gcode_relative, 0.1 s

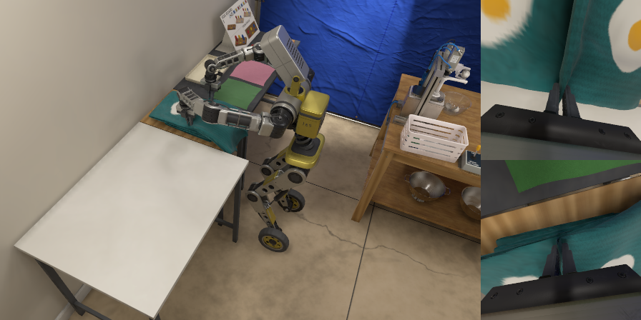R 549 -86 85, -3 10 -99, -100 2 3, 7. L 554 154 84, -4 -10 -99, -100 2 3, 8. Base. Camera -259 1431 1385, 25 -64 -73, -91 -40 4

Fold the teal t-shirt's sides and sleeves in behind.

T1 G91 G1 X7.3 Y0.1 Z0.3 A-0.1 B-1.0 C0.1 S6.4
T2 G91 G1 X7.4 Y-0.1 Z0.0 A-0.1 B-0.9 C0.1 S6.6
